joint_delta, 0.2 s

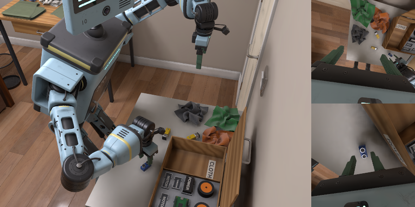R joints 91 58 -88 128 70 -84 9, 370 -237 62, 0 1 -100, 88 -47 0, 44. L joints 147 21 -105 80 -60 94 -125, 522 110 385, 0 0 -100, 0 -100 0, 110. Torso joints 435. Base. Camera 643 -932 1096, -22 69 -69, 96 29 -2

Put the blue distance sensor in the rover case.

R483495493488480513502494
